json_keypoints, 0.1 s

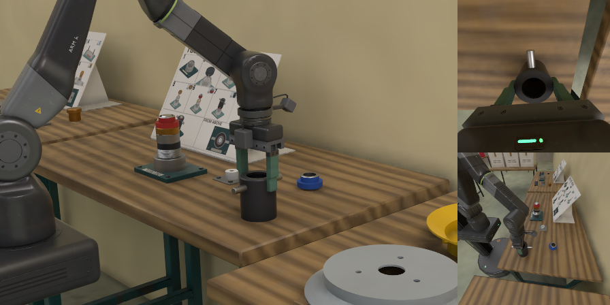R 493 -204 75, 0 0 -100, 9 -100 0, 71. Base. Camera -432 -1356 523, 58 78 -25, 80 -60 -4
{"arm": {"points": [492.7, -203.7, 194.6, 488.6, -158.2, 74.6, 496.5, -249.2, 74.6]}, "base": [0.0, 0.0, 0.000]}

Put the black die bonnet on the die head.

{"arm": {"points": [494.2, -202.4, 200.6, 490.3, -161.8, 80.7, 497.4, -242.7, 80.6]}, "base": [0.1, 0.3, 0.000]}
